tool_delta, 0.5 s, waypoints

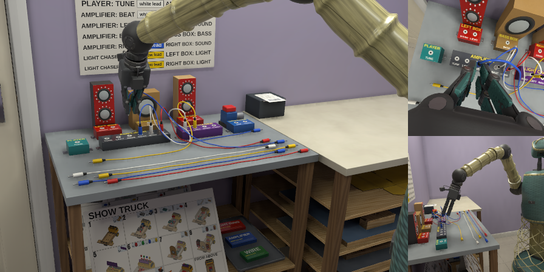R -212 359 1248, -18 91 37, 93 3 37, 11. Base. Camera 503, 1 34 94, 100 -3 0

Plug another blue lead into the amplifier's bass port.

R501502533498507492490 B500500500
